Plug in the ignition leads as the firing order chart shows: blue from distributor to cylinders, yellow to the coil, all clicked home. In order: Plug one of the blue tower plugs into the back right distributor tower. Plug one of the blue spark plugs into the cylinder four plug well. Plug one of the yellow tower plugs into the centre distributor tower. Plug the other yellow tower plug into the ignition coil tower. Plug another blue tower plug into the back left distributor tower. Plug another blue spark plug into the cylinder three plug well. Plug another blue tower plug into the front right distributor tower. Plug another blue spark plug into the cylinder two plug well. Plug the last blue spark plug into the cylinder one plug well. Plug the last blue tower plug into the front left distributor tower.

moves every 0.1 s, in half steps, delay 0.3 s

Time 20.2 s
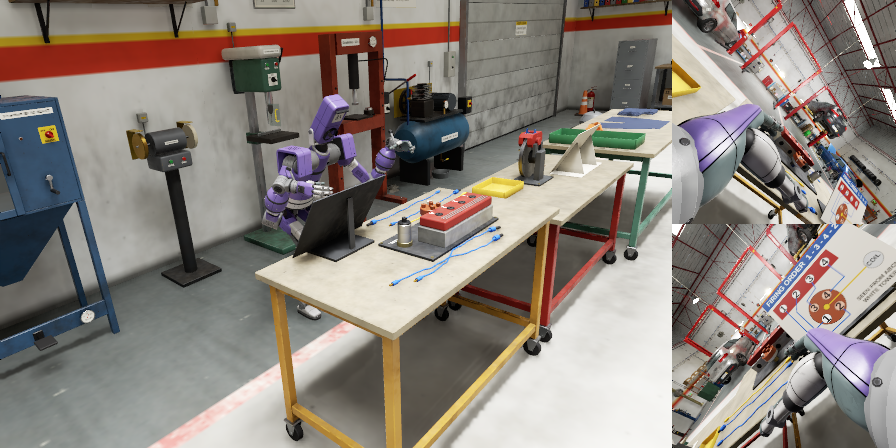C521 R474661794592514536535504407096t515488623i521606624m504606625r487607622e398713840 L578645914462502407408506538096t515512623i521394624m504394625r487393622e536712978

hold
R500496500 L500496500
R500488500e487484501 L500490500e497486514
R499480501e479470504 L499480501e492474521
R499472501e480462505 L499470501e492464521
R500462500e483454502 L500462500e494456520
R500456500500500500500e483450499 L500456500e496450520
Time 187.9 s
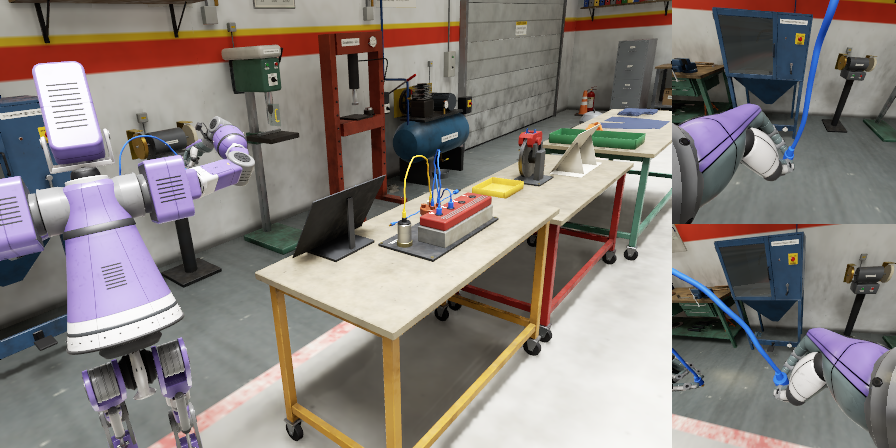C521 R342608710456581460436503576008t514531624i515562625m507545563r490538558e406596650 L292636669523579557588508453003t515466624i516443625m507455563r490462558e243626595

B553502472
B551502473
B549502474
B546501476
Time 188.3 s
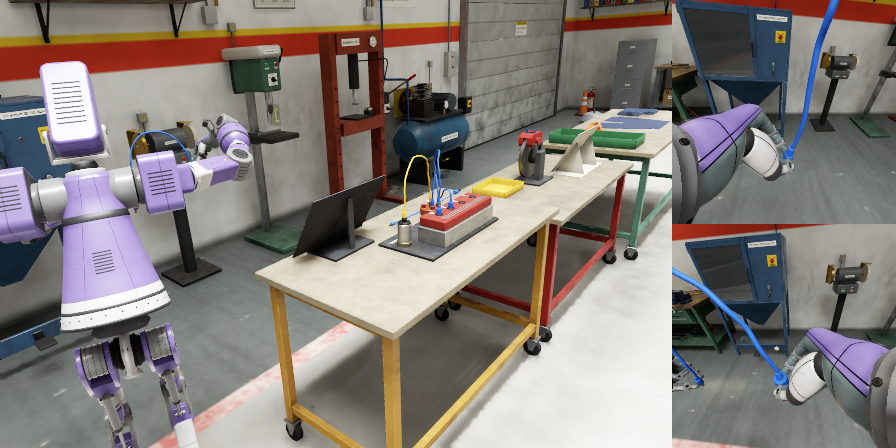C521 R345608731453581465443503582008t514531624i515562625m507545563r490538558e403596665 L291636695528579554583508445003t515466624i516443625m507455563r490462558e236626624

B543501478
B539501480
B536501481
B531501483
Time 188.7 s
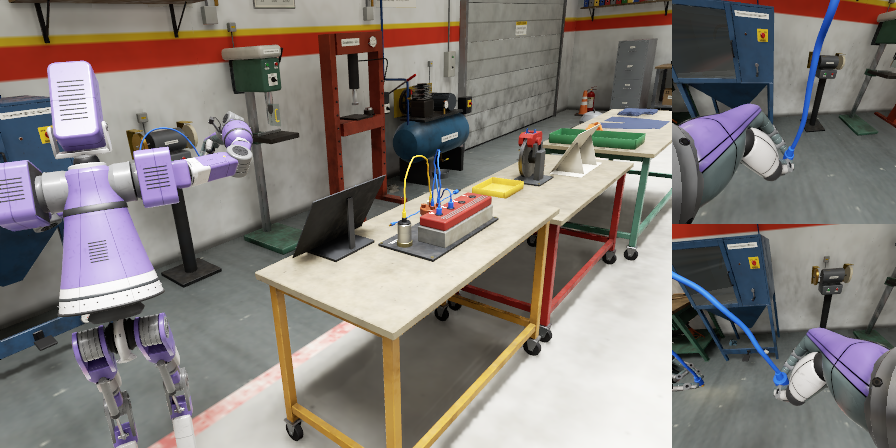C521 R348608748450581468450503586008t514531624i515562625m507545563r490538558e401596677 L292636716532579552579508439003t515466624i516443625m507455563r490462558e231626649

B528502485
B525502487
B521501489
B518500491
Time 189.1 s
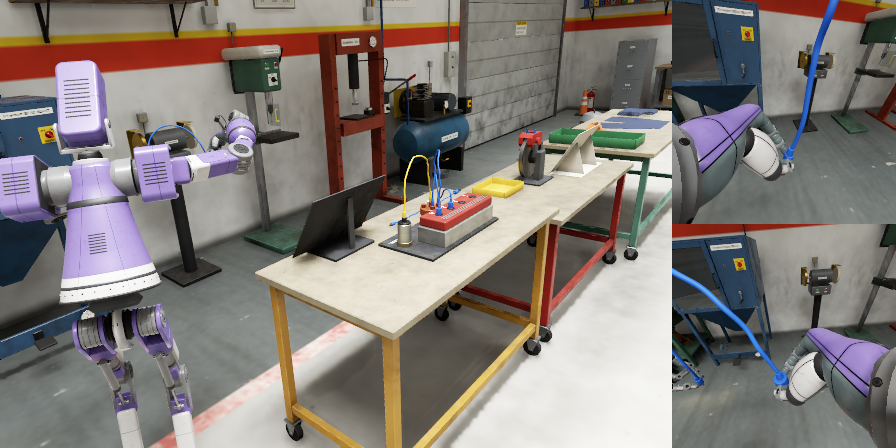C521 R352608760449581471454503589008t514531624i515562625m507545563r490538558e400596685 L294636731535579550575508434003t515466624i516443625m507455563r490462558e229626667

R502500499 B514500493
B510501494
B506501496
hold
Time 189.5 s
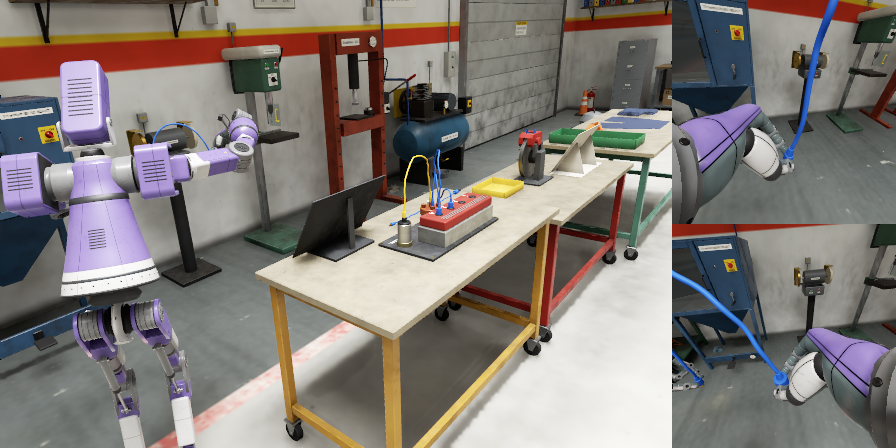C521 R354608767448581473457503590008t514531624i515562625m507545563r490538558e400596690 L295636740537579549573508432003t515466624i516443625m507455563r490462558e229626677

B504500498
B511499494
B520499490
B529498485
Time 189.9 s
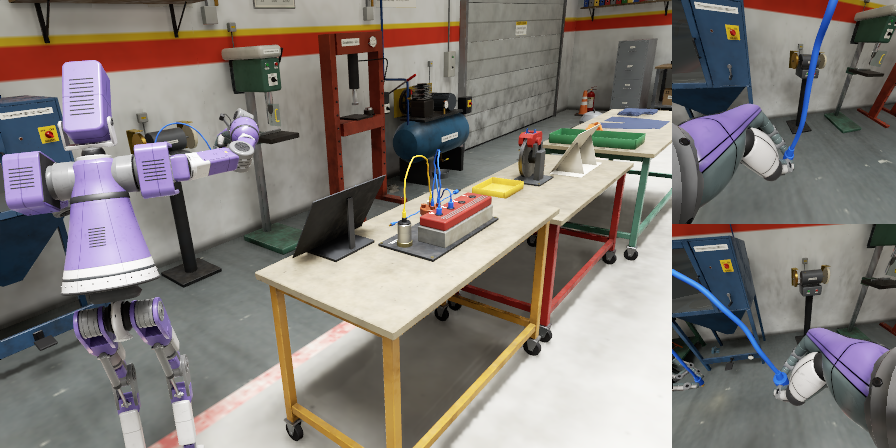C521 R355608768447581473458503591008t514531624i515562625m507545563r490538558e400596691 L295636742537579548572508431003t515466624i516443625m507455563r490462558e229626679

B537498481
B544497477
B550497474
B555496471
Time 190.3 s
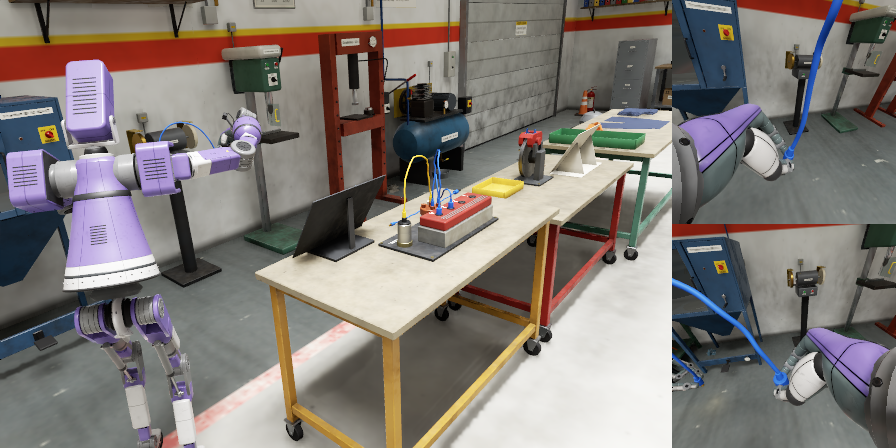C521 R359608776447581475462503592008t514531624i515562625m507545563r490538558e401596699 L298636752539579547570508429003t515466624i516443625m507455563r490462558e229626694

B560496469
B564495466
B565495465
B568495464
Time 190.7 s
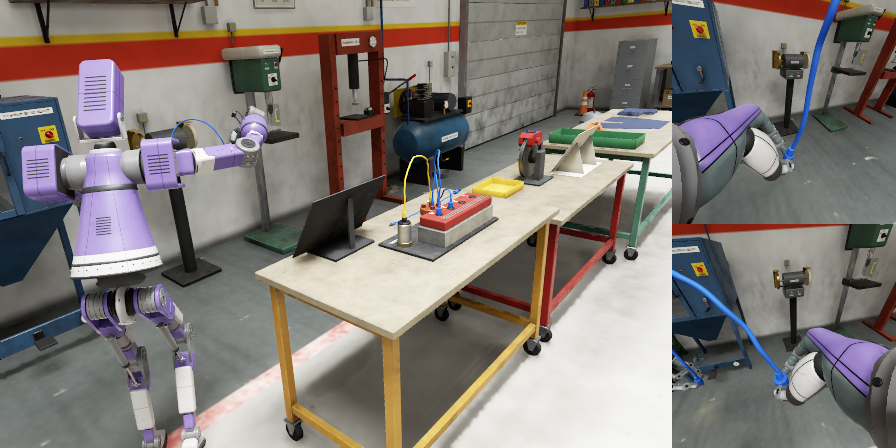C521 R368608793445581480470503595008t514531624i515562625m507545563r490538558e405596713 L306636774543579544563508423003t515466624i516443625m507455563r490462558e233626724

B569495464
B568495464
B567495464
B564495466
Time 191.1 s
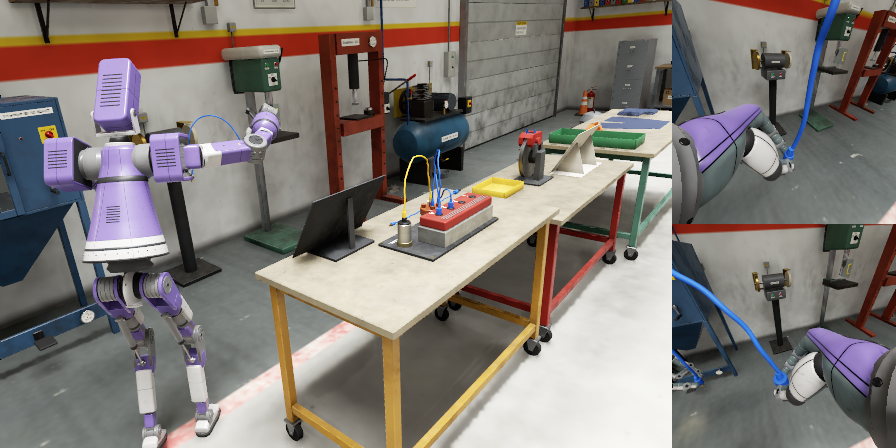C521 R383608814443581486480503598008t514531624i515562625m507545563r490538558e411596731 L319636802547579539555508417003t515466624i516443625m507455563r490462558e241626760

B560495468
B557496470
B551497473
B545497477
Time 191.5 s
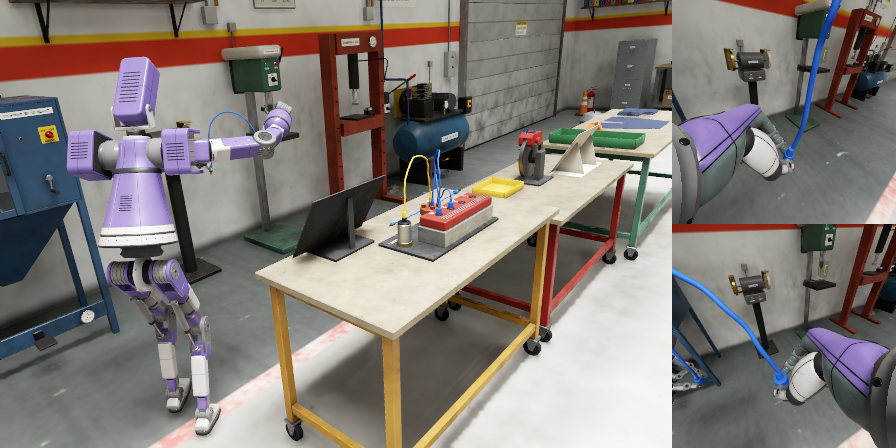C521 R400608833442581492491503600008t514531624i515562625m507545563r490538558e418596747 L335636828551579533545508411003t515466624i516443625m507455563r490462558e253626794

B538497480
B530498484
B522499488
B514500493
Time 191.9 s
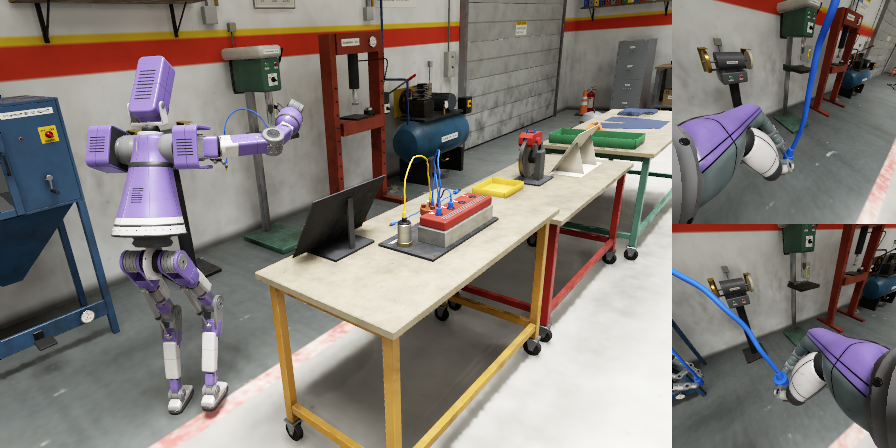C521 R414608847441581497499503600008t514531624i515562625m507545563r490538558e425596758 L349636847553579529538508408003t515466624i516443625m507455563r490462558e263626818

hold
hold
hold
hold
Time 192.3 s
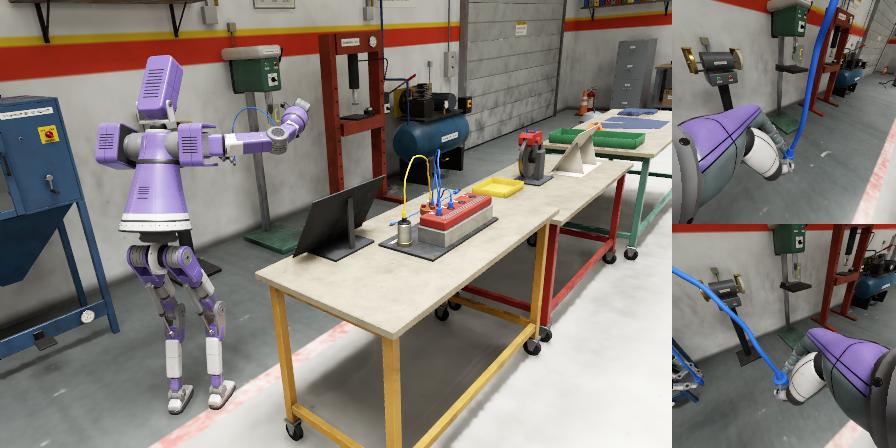C521 R419608851441581499502503600008t514531624i515562625m507545563r490538558e427596762 L354636853554579527535508407003t515466624i516443625m507455563r490462558e267626825

hold
hold
hold
hold
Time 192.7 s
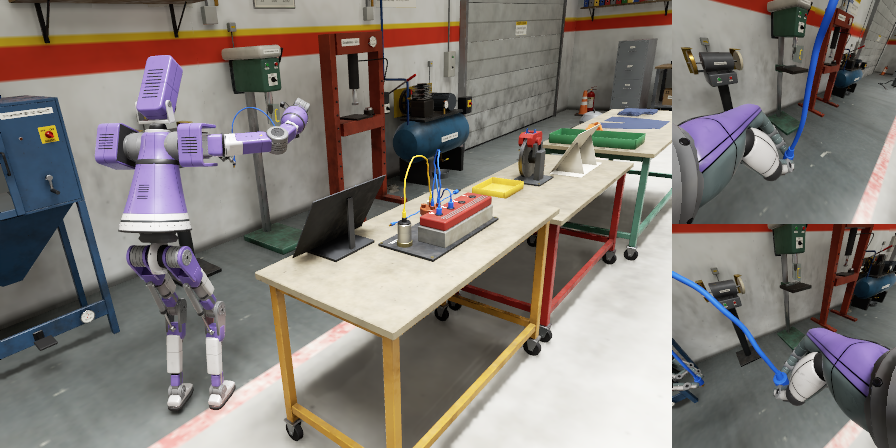C521 R419608850441581499502503600008t514531624i515562625m507545563r490538558e427596762 L354636853554579528535508407003t515466624i516443625m507455563r490462558e267626825

hold
hold
hold
hold
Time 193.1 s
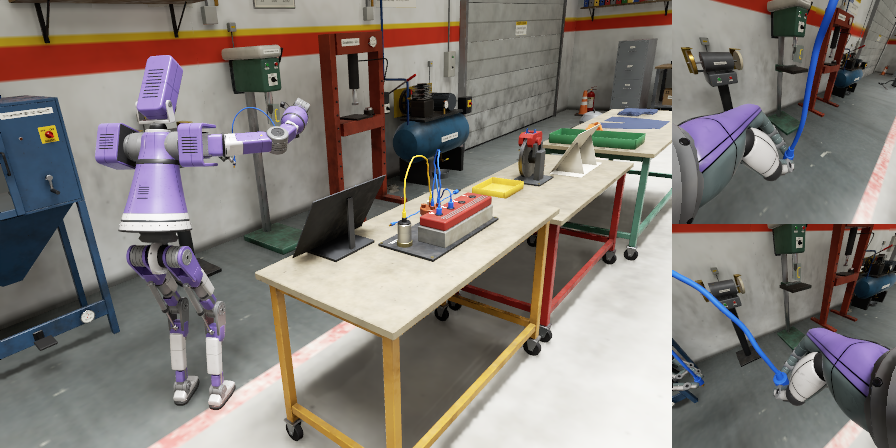C521 R419608851441581499502503600008t514531624i515562625m507545563r490538558e427596762 L354636853554579528535508407003t515466624i516443625m507455563r490462558e267626825

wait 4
B503500498
B508499493
B515499487
B521499482
B527498478
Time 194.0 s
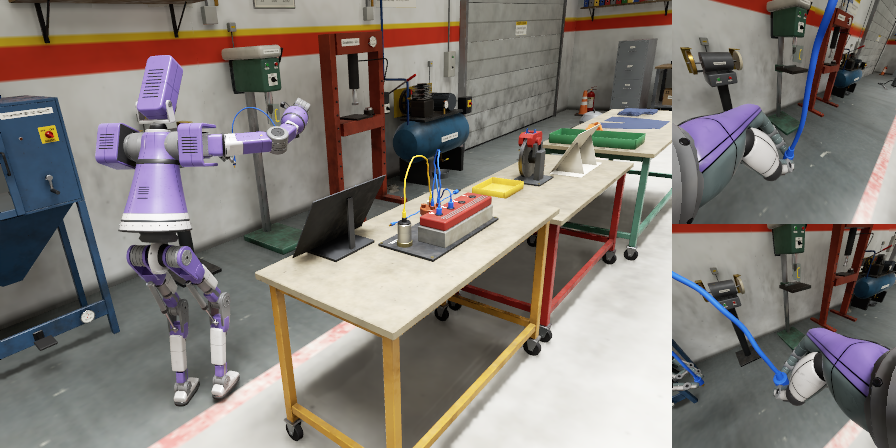C521 R420608851441581499503503600008t514531624i515562625m507545563r490538558e427596762 L355636853555579527534508407003t515466624i516443625m507455563r490462558e268626827

B532497474
B538497468
B543497463
B547496461
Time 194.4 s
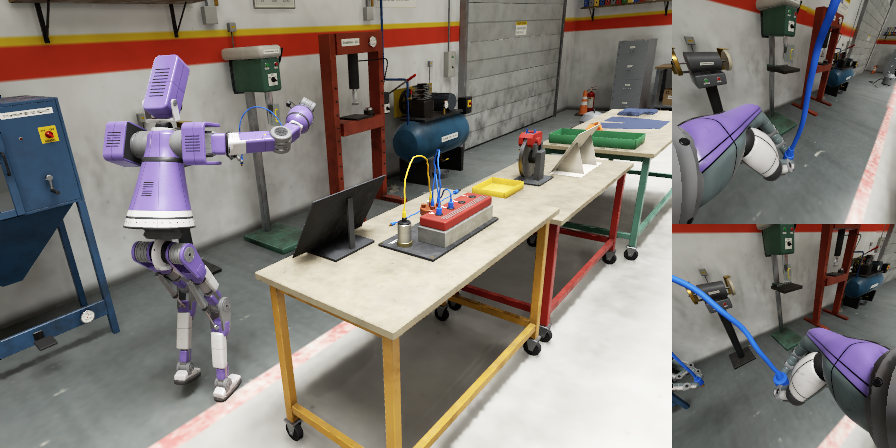C521 R431608854441581503509503600008t514531624i515562625m507545563r490538558e432596765 L366636861556579524528508404003t515466624i516443625m507455563r490462558e277626840

B552495457
B555494453
B559494450
B562494448
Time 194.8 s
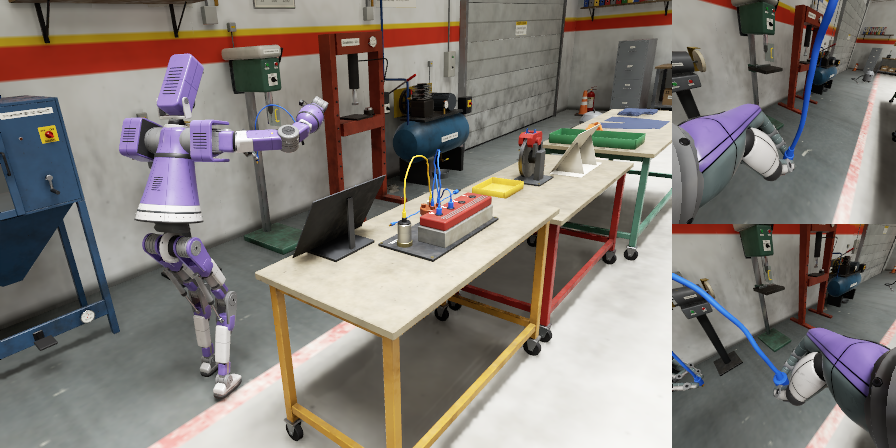C521 R451608857442581510521503598008t514531624i515562625m507545563r490538558e441596769 L388636872559579517517508402003t515466624i516443625m507455563r490462558e297626862

B566493445
B567493443
B569493441
B570492440
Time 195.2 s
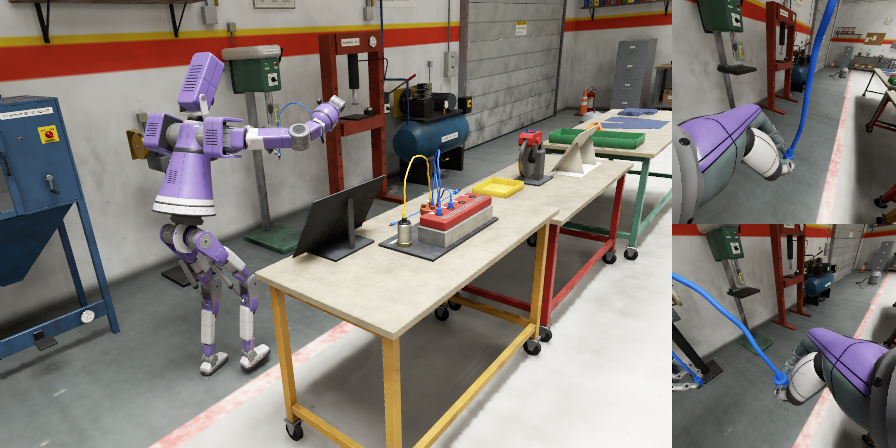C521 R478608858445581519537503593008t514531624i515562625m507545563r490538558e454596772 L418636883561579507500508400003t515466624i516443625m507455563r490462558e326626887

B572492440
B573492439
B572492439
B572492439
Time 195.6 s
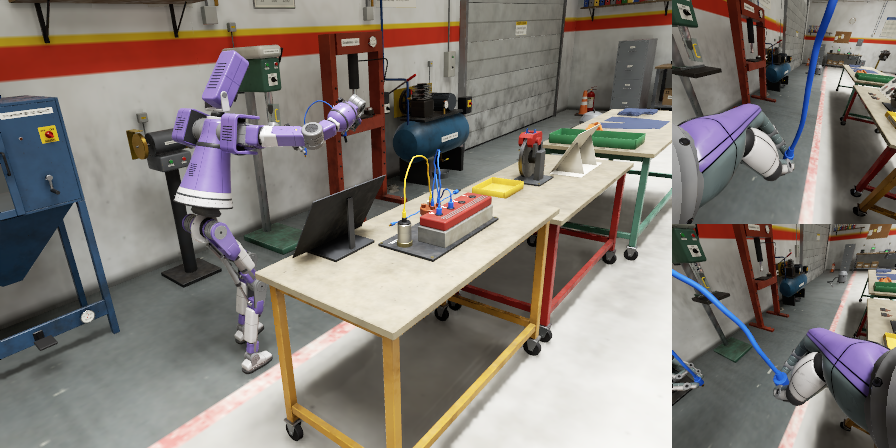C521 R504608854448581528551503586008t514531624i515562625m507545563r490538558e465596773 L449636888561579497485508402003t515466624i516443625m507455563r490462558e354626905

B570492441
B567493443
B566493444
B563494446
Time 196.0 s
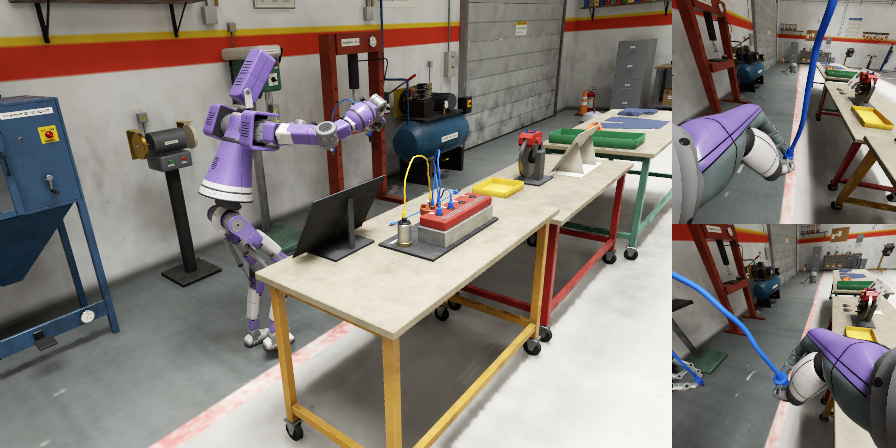C521 R535608845454581537566503575008t514531624i515562625m507545563r490538558e481596773 L487636889559579486466508406003t515466624i516443625m507455563r490462558e397626923

B560494450
B557494453
B552495456
B549496458
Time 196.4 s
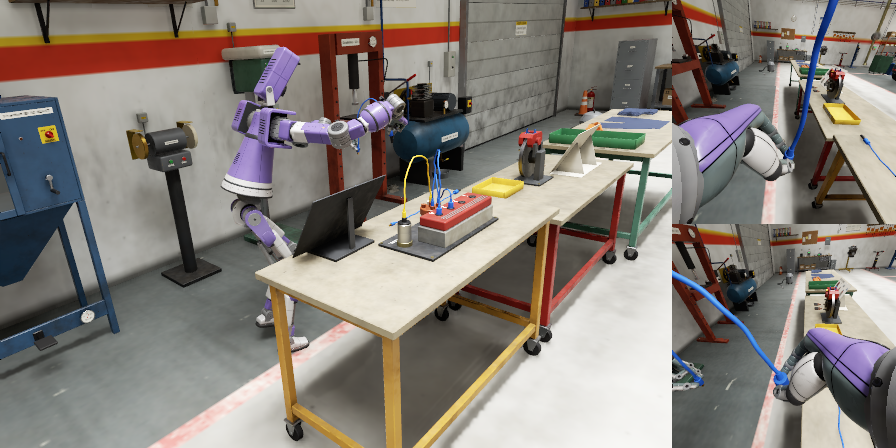C521 R562608830462581545579503561008t514531624i515562625m507545563r490538558e497596768 L523636882555579475449508414003t515466624i516443625m507455563r490462558e447626933

B543496464
B539497467
B533497472
B528498477
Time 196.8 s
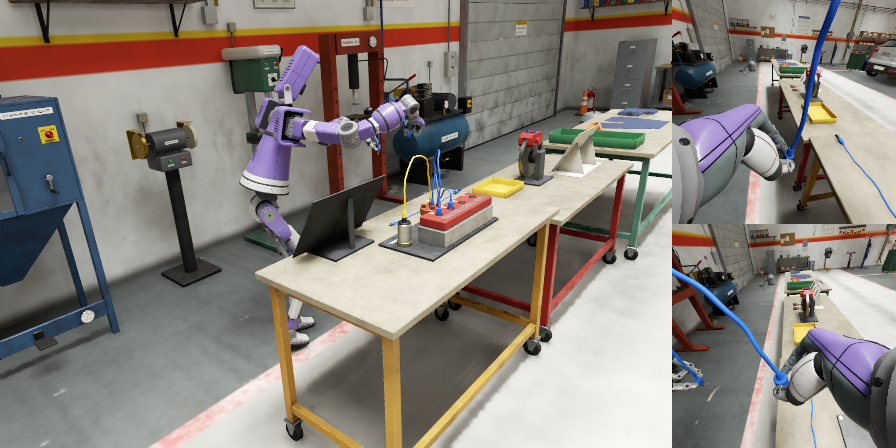C521 R579608817468581550586503551008t514531624i515562625m507545563r490538558e507596764 L547636874552579468439508421003t515466624i516443625m507455563r490462558e478626934

B523499481
B516499486
B510499491
B505500496
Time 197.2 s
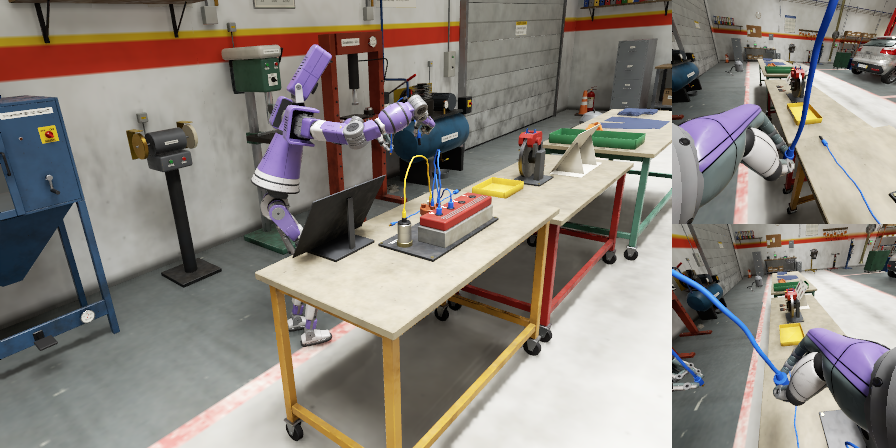C521 R588608809472581552589503545008t514531624i515562625m507545563r490538558e512596762 L560636868550579465434508426003t515466624i516443625m507455563r490462558e493626933

B504500493
B510501483
B518501470
B526501458
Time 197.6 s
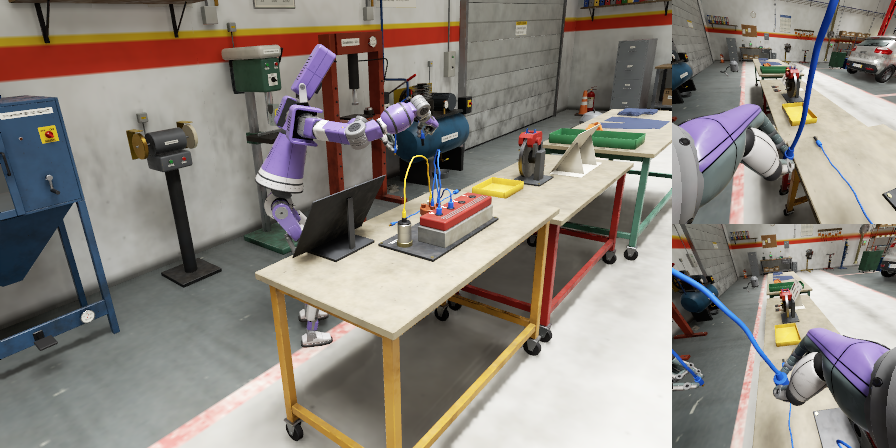C521 R590608805473581552591503542008t514531624i515562625m507545563r490538558e513596760 L564636865549579463431508428003t515466624i516443625m507455563r490462558e501626931

B533501446
B539501437
B542501432
B545500427
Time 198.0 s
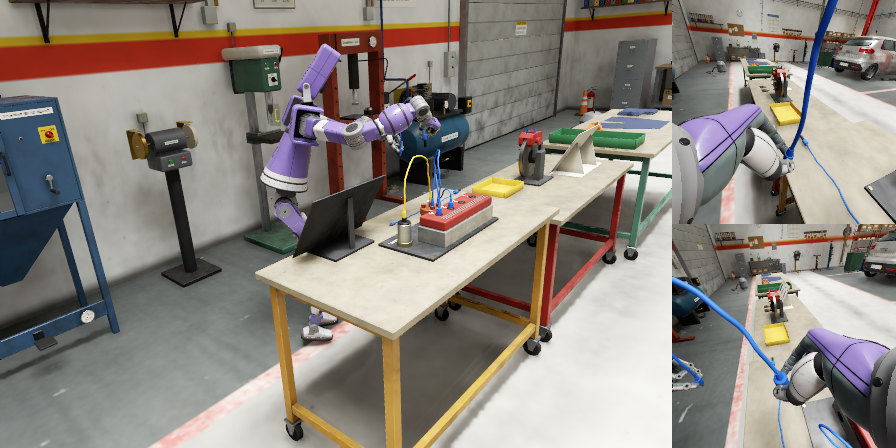C521 R592608790480581555595503530008t514531624i515562625m507545563r490538558e511596754 L573636852544579457423508437003t515466624i516443625m507455563r490462558e519626926

B545500425
B544500427
B543500429
B539500435
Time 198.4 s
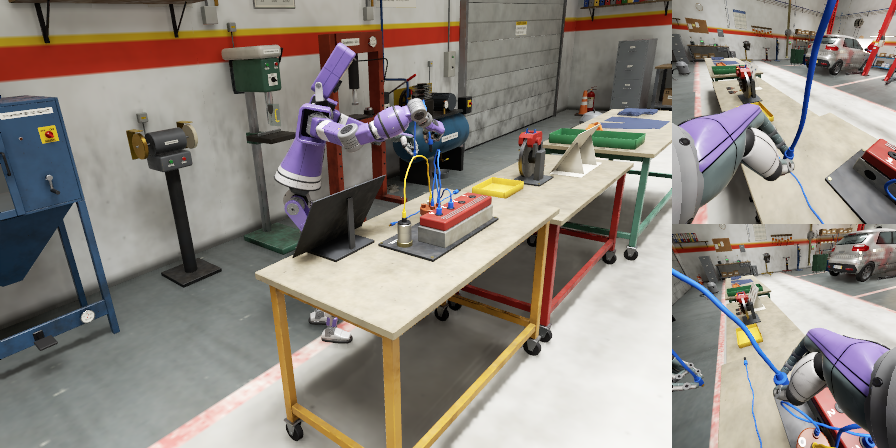C521 R593608762492581558600503509008t514531624i515562625m507545563r490538558e505596744 L588636826533579449411508455003t515466624i516443625m507455563r490462558e550626910

B534501443
B529501452
B521501465
B514501476
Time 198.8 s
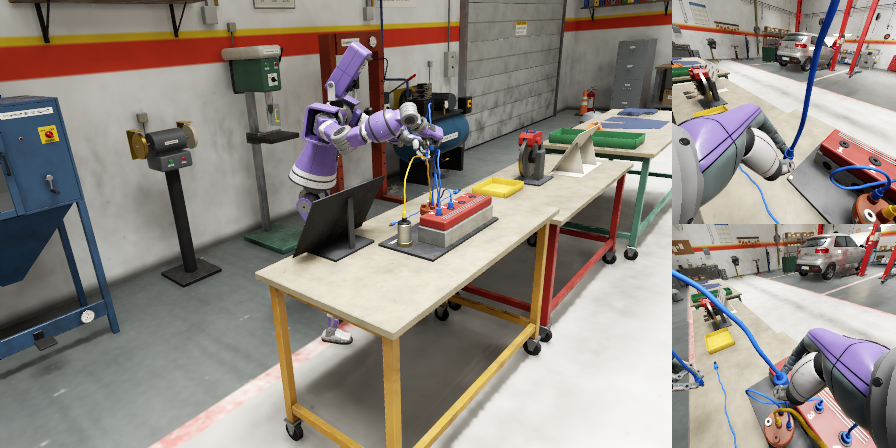C521 R587608735504581559599503489008t514531624i515562625m507545563r490538558e497596736 L595636800522579443404508474003t515466624i516443625m507455563r490462558e576626890

B506500489
hold
hold
hold
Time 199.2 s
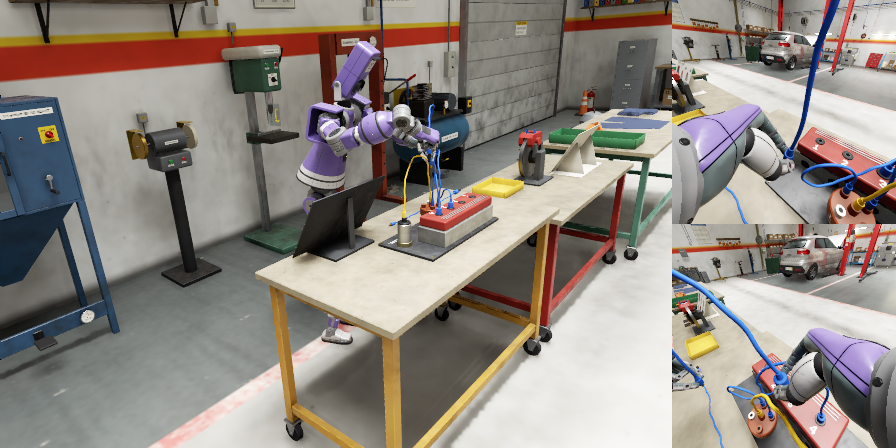C521 R583608726509581558598503481008t514531624i515562625m507545563r490538558e494596734 L597636789518579442402508481003t515466624i516443625m507455563r490462558e584626880

hold
hold
hold
hold
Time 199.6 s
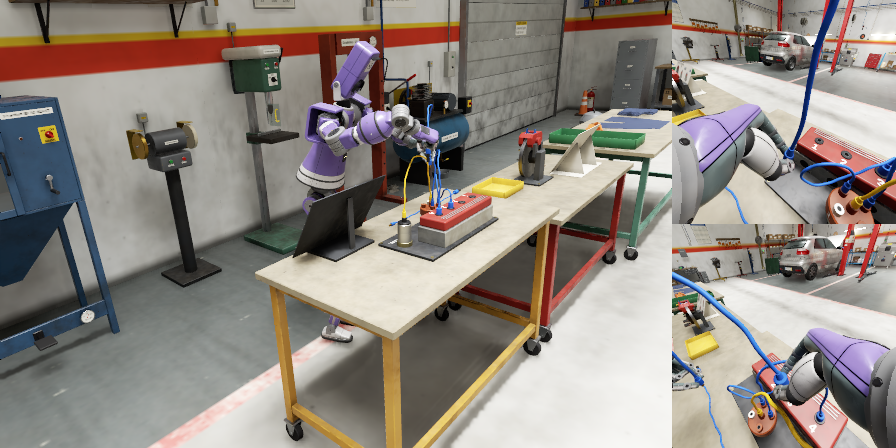C521 R583608726509581558598503481008t514531624i515562625m507545563r490538558e494596734 L596636790518579442402508481003t515466624i516443625m507455563r490462558e584626881

hold
hold
hold
hold
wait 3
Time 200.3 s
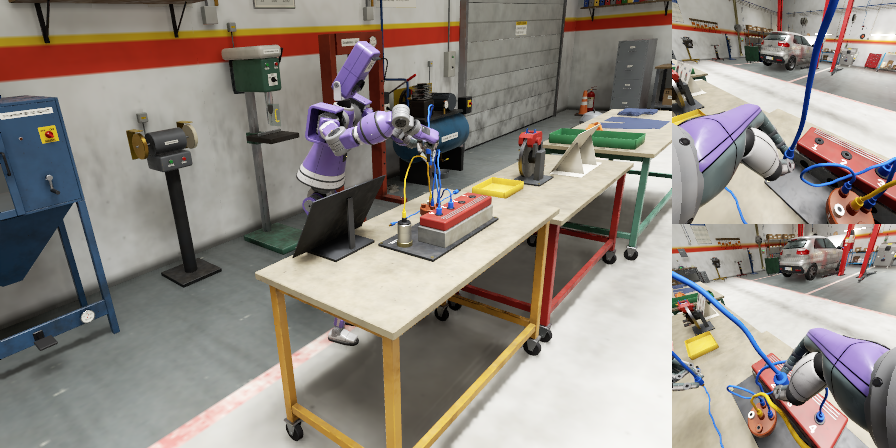C521 R583608726509581558598503481008t514531624i515562625m507545563r490538558e494596734 L596636790518579442402508481003t515466624i516443625m507455563r490462558e584626881

R499518492504502498500 L490512482498498501500
R497538484507504497500 L481524460495498502500
R493556475509506496500 L471536443493496503500
R493564470511506495500 L466540432490496502500e468518446
R493568468513506494500 L462544429488496503500e465512445
R493570470513508494500 L462546427489496505500e473496442
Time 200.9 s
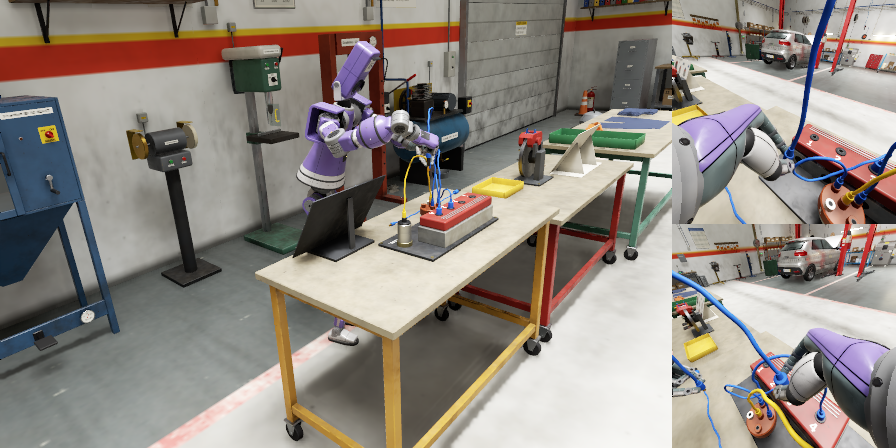C521 R582616723512578562598502479008t514531624i515562625m507545563r490538558e492600734 L593641782518578439402506479003t515466624i516443625m507455563r490462558e580629874

R494566472511508495500 L462544429489494505500e481474441
R496558476509506496500 L466544432491494504500e477476442
R497530488 L476542441493498503500e468494453
L487544451495498502500
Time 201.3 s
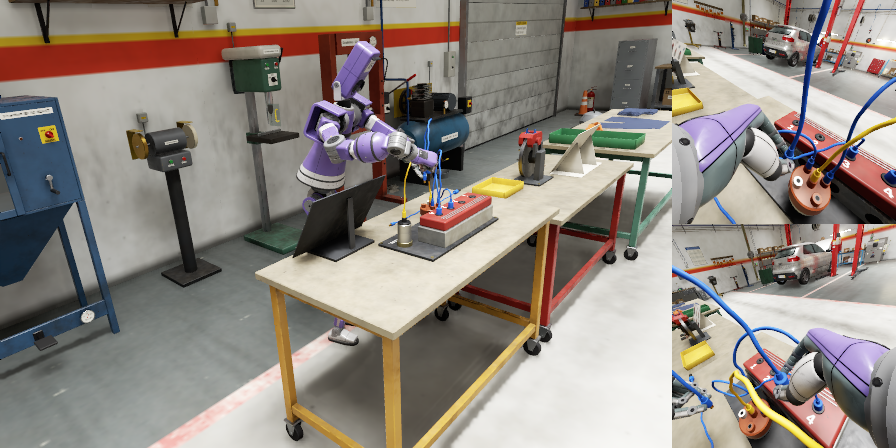C521 R581630717518571568596500474008t514531624i515562625m507545563r490538558e492606735 L584651766518573434403501475003t515466624i516443625m507455563r490462558e574628862

R500498500 L497540464
L503538472
L505528481
L503520488
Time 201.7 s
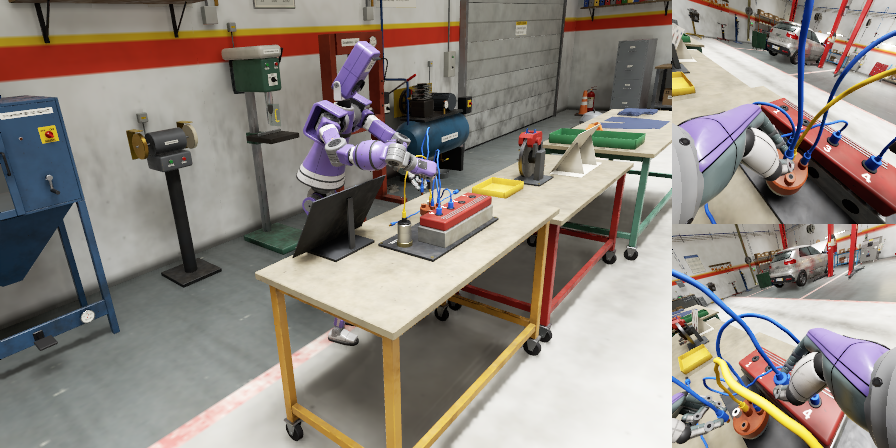C521 R581634715520570569596500473008t514531624i515562625m507545563r490538558e492607735 L581660754518571431404499473003t515466624i516443625m507455563r490462558e566628853

L502510495
L501502497
hold
hold
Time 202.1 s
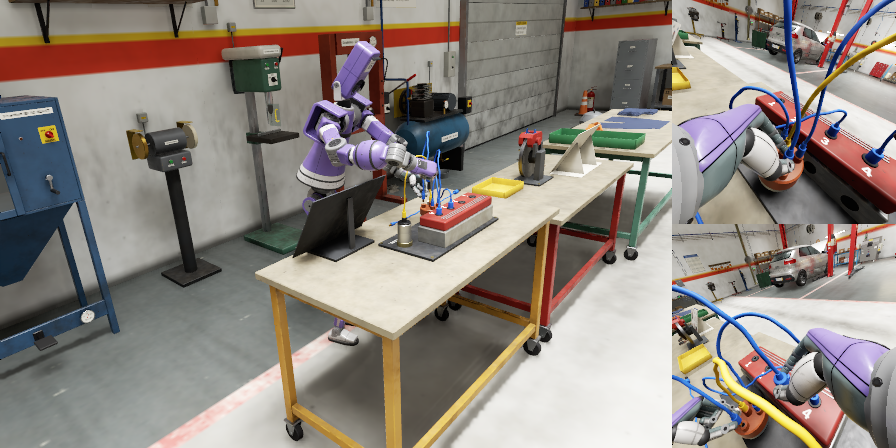C521 R581634715520570569596500473008t514531624i515562625m507545563r490538558e492607735 L582665751518571431404499473003t515466624i516443625m507455563r490462558e563629850

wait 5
L500506500504500500500
L500510500506500499500
L499508498
L500506500
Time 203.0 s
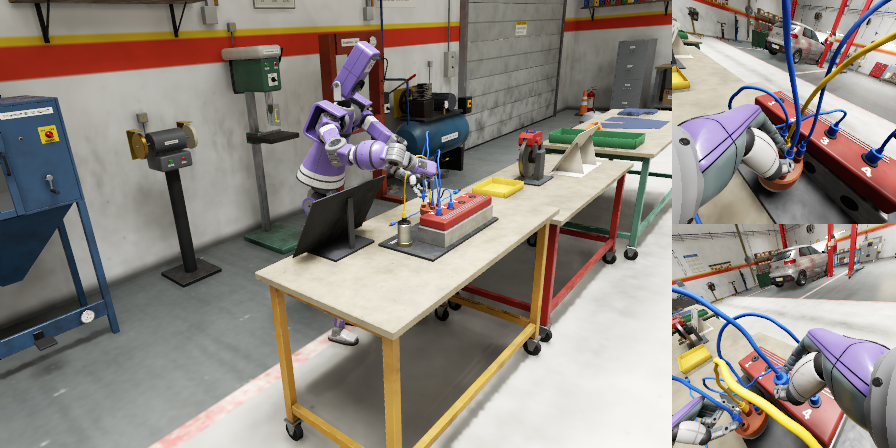C521 R581634715520570569596500473008t514531624i515562625m507545563r490538558e492607735 L582665751518571432404499473003t515466624i516443625m507455563r490462558e563629850

L500506500
L500508500
L498508501
L498508501
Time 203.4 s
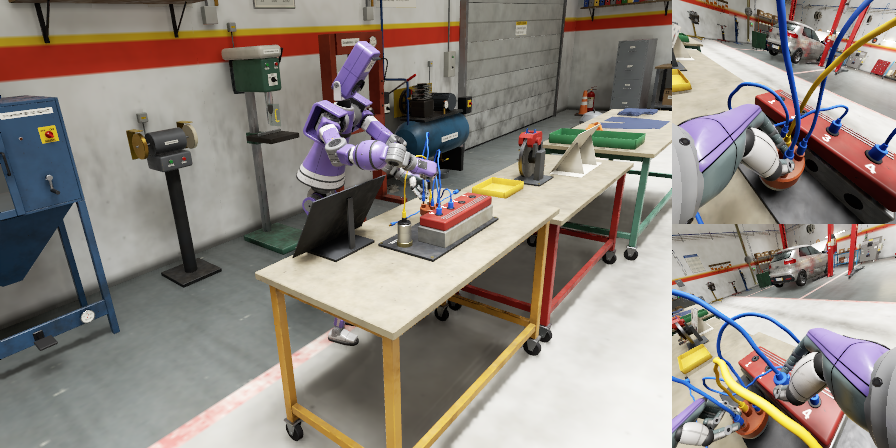C521 R581634715520570569596500473008t514531624i515562625m507545563r490538558e492607735 L582666751518572433404500473003t515466624i516443625m507455563r490462558e562629850

L500506500
hold
hold
hold
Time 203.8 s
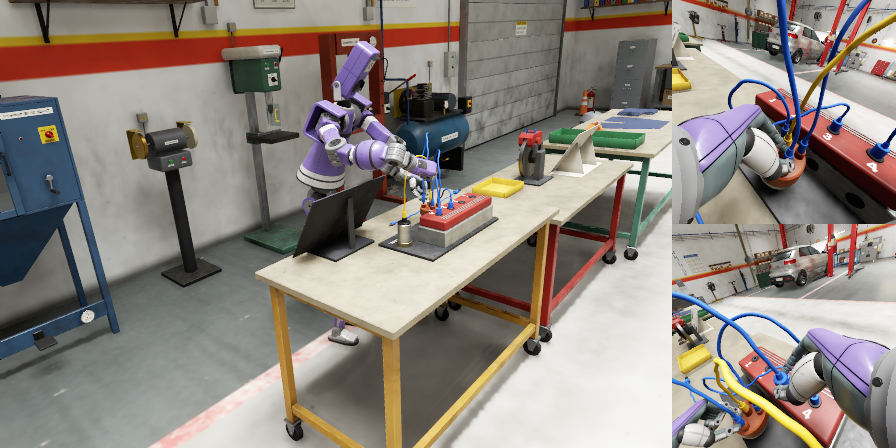C521 R581634715520570569596500473008t514531624i515562625m507545563r490538558e492607735 L582667751518572433404500473003t515466624i516443625m507455563r490462558e562630850

L500508500
L500514500503500501500
L499516498
L497516499e499498498
L497518499
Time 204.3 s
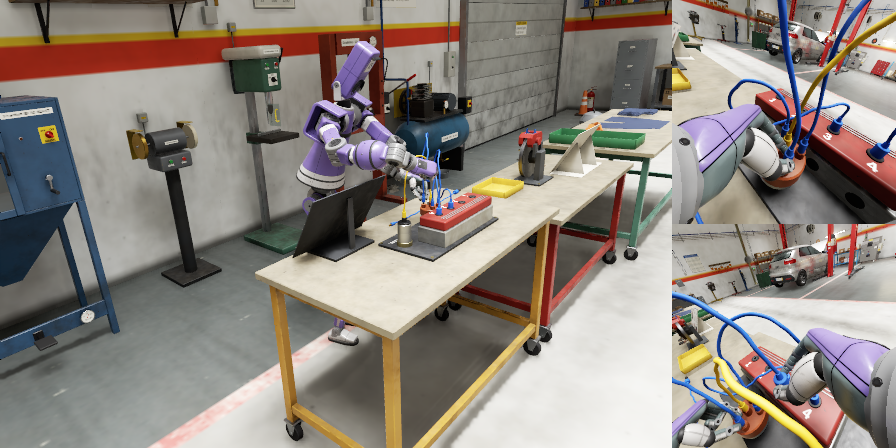C521 R581634715520570569596500473008t514531624i515562625m507545563r490538558e492607735 L582668751518572433404500473003t515466624i516443625m507455563r490462558e562630850

L498522501
L497524499
L499526498
L497524499
